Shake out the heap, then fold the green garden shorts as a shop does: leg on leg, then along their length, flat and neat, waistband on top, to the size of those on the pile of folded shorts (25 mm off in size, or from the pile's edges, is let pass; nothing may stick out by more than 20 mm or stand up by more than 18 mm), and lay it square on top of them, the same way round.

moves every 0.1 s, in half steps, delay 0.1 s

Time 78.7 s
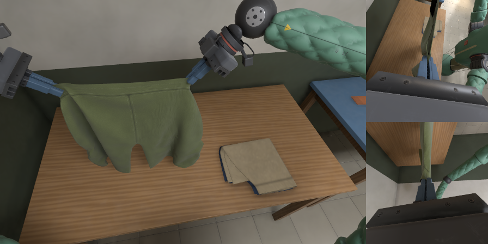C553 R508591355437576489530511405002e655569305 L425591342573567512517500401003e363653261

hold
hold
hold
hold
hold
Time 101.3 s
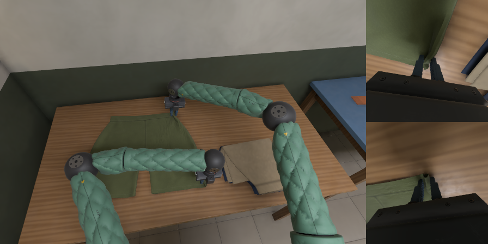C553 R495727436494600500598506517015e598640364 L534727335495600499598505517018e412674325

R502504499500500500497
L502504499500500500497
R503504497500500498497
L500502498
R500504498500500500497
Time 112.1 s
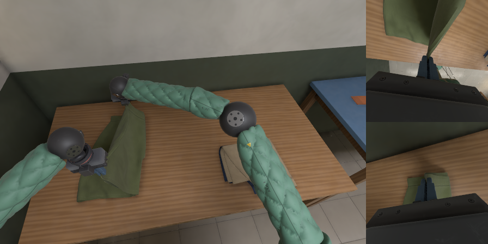C553 R433692428488589544598504519003e552622346 L434671320515599503597484517003e355645219

Le505480495
Le505480495
Le505478495
Le505478495
Le507476496
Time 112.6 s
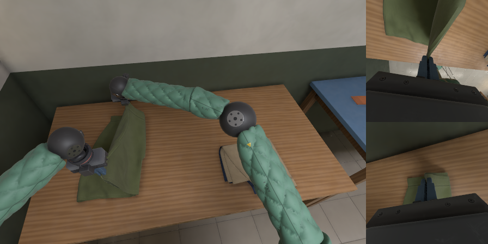C553 R433692428488589544598504519003e552622346 L434671320516599503597484517003e356640217

Le508474494
Le508474494
Le508474494
Le510470494
Le512466495
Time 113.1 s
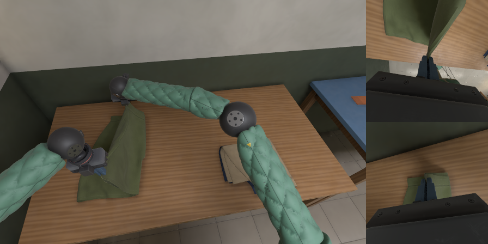C553 R433692428488589544598504519003e552622346 L434671320516599503597484517003e359631213

Le512466493
Le509474496
hold
hold
hold
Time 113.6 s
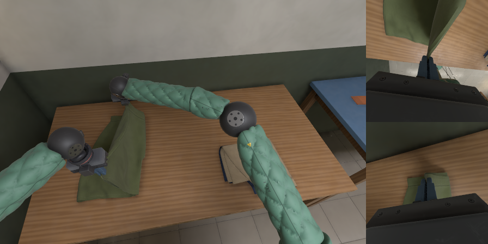C553 R433692428488589544598504519003e552622346 L434671320515599503597484517003e361625211

hold
hold
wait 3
R504496499 L504496499
R510496502 L506496501 B500499502
R518496509500502500500 L509496506500502500500 B500498506
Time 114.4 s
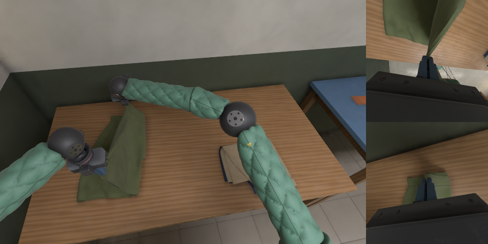C553 R433692428488589544598504519003e552622346 L434671321515599503597484518003e361624211

R528496513500504500500 L514496512500504500500 B500497510
R535496517500506500500 L516496518500506500500 B500495513
R544496521500508500500e504512507 L517496523500508500500 B500494516
R551496527500508500500e508512508 L520496526500508500500 B500494518
R551494527502508500500e512512511 L522496526500508500500 B500493520
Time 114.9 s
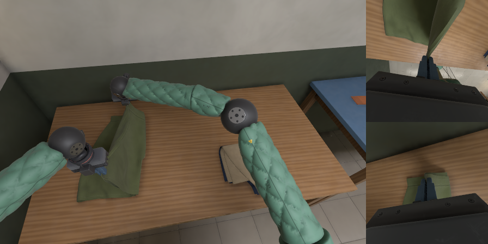C553 R434692428488589543598504518003e553621348 L434671321515599503597485517003e365619209

R553496528502508500500e516510512 L522496528500508500500 B500492521
R556494530500508500500 L522496528500508498500 B500492522
R554494530500508500500 L522496528500508500500 B500493521
R549498527500508500500 L520496526500508500500e514476543 B500493519
R544498523500508498500 L519496523500508500500e513478540 B500494517
